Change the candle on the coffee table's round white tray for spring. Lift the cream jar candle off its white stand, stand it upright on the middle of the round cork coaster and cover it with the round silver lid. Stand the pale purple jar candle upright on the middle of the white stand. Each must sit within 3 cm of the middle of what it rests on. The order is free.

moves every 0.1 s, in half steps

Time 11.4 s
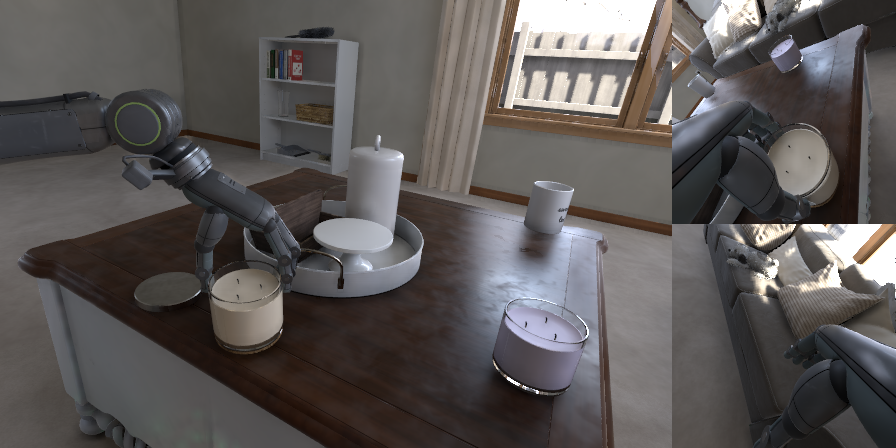C523 R560519183500600500597500522114t518487647i525624648m505625649r485625645l467623622e470497131 L472574371500600500401500486088t519495649i525386649m505392649r485393645l468392629e363524355

L498504500t501471498i499520501m500507499l499499500
Lt500490500i499507501m500502500l500499500
Lt501500500i500499500m500499500
Lt501501500r500499500
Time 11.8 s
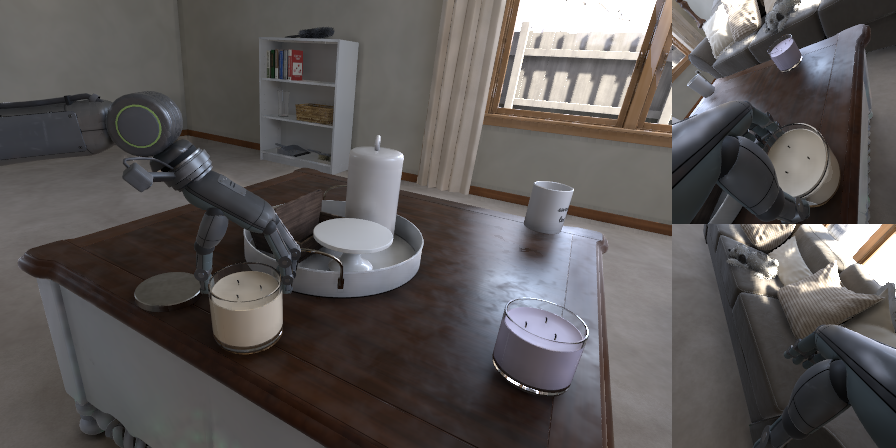C523 R560519183500600500597500522114t518487647i525624648m505625649r485625645l467623622e470497131 L472575371500600499401500486090t518496648i525385649m504391650r485393645l468392629e363524355

L498496500m500499500r500498500l500498499
L498492500t501500500i501500500r500498500
L500476500t501502500i500498500m500497500r500496500l500495498
L496458501t500508500i500493500m500492500r500491500l499491497
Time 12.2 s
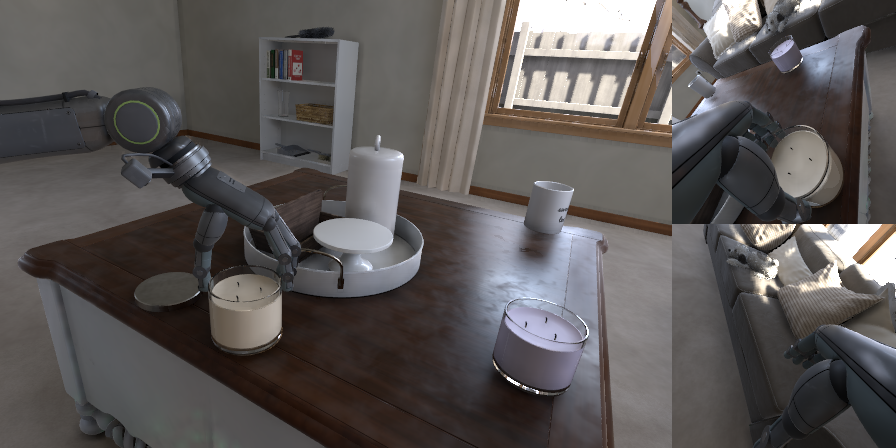C523 R560519183500600500597500522114t518487647i525624648m505625649r485625645l467623622e470497131 L472574371500600500401500486093t519498648i525383649m505390650r485391645l469393630e363524355

L484434509t499512499i500492499m500489499r500487500l499489496
L463420521t499512498i500495499m500488499r500487500l498487494
L434428539
L409450554
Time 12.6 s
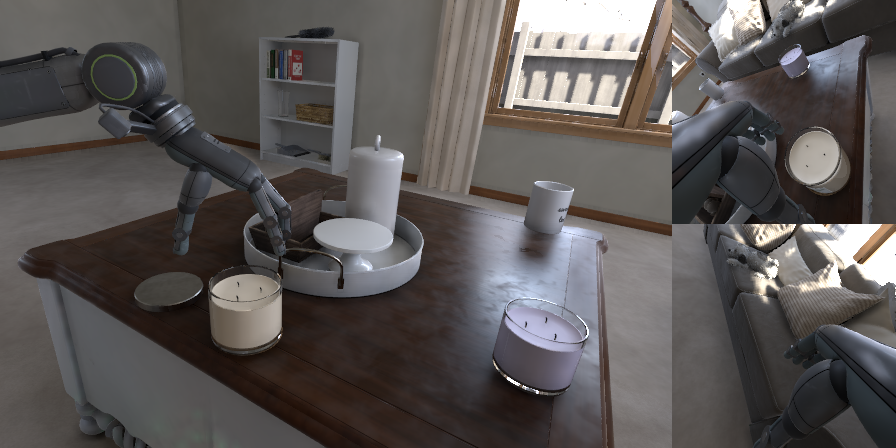C523 R560519183500600500597500523114t518487647i525624648m505625649r485625645l467623622e470497131 L467561374500600500401500486114t518511647i525375648m504376649r485375645l467379623e357518366

L390478564l500498499
L383498567t500501500
L383518567
L391534562
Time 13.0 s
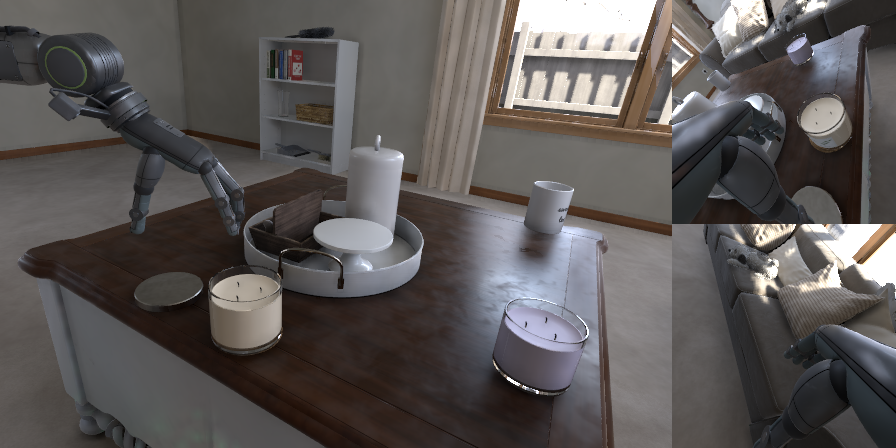C523 R560519183500600500597500522114t518487647i525624648m505625649r485625645l467623622e470497131 L445560387500600499401500486114t518513647i525375648m504375649r485375645l467377622e337497382

L411554551
L437568538
L465568521
L484558509502500500500
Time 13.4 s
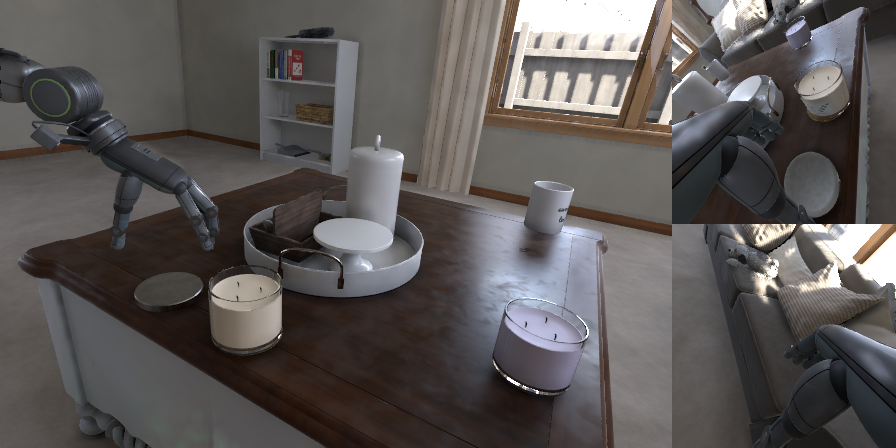C523 R560519183500600500597500522114t518487647i525624648m505625649r485625645l467623622e470497131 L435571393500600499401500486114t518513647i525375648m504375649r485375645l467377622e329490382

L494536501
hold
hold
hold
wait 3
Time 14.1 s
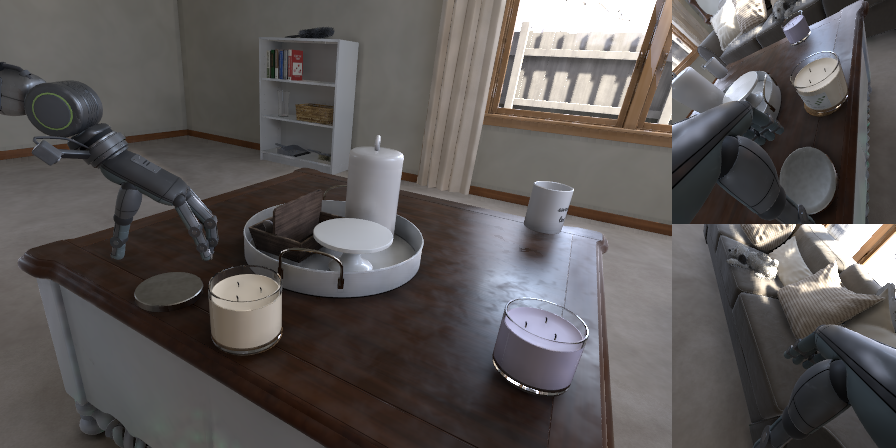C523 R560519183500600500597500523114t518487647i525624648m505625649r485625645l467623622e470497131 L434575393500600500401500486114t518513647i525375648m504375649r485375645l467377622e329493378

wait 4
L500516500
L502534500
L502554500
L502562502
